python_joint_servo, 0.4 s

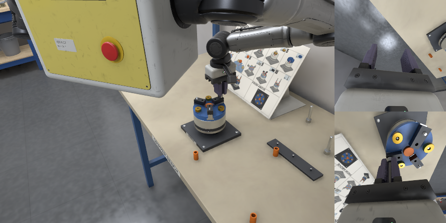R joints 65 32 -102 111 60 -75 -144, 389 -98 173, 0 0 -100, -77 64 0, 9. L joints 44 60 -74 128 58 -84 65, 348 261 229, 0 0 -100, -1 -100 0, 60. Torso joints 596. Base. Camera -427 -365 698, 70 43 -58, 45 -88 -11
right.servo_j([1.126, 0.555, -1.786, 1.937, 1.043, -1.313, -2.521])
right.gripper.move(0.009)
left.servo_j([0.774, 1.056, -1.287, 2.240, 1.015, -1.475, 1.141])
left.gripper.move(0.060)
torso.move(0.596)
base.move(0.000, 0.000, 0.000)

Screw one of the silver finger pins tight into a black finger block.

right.servo_j([0.998, 0.572, -1.628, 1.938, 0.987, -1.415, -1.715])
right.gripper.move(0.000)
